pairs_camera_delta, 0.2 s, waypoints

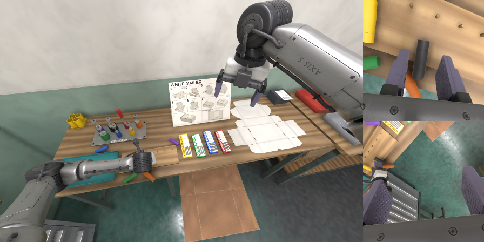R 161 -78 393, 0 65 76, 91 32 -27, 94. L -181 206 686, -16 25 95, 94 -26 23, 38. Camera 740, 0 -65 -76

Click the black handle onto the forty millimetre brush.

R: position x=+0 y=+0 z=+0 | L: position x=+0 y=+7 z=+8 rotation rx=-0.5 ry=+0.4 rz=-0.3
